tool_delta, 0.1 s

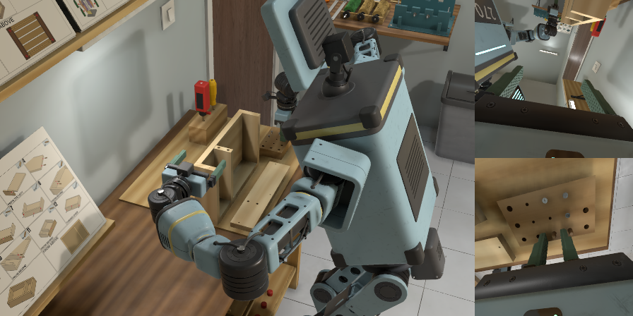R 171 1218 1846, 0 100 0, 39 0 92, 24. L -90 949 1321, 39 1 92, -92 0 39, 105. Base. Camera 1281, 0 58 81, 100 0 0

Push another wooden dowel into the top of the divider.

R500500508500500500500 L500500500 B500500500
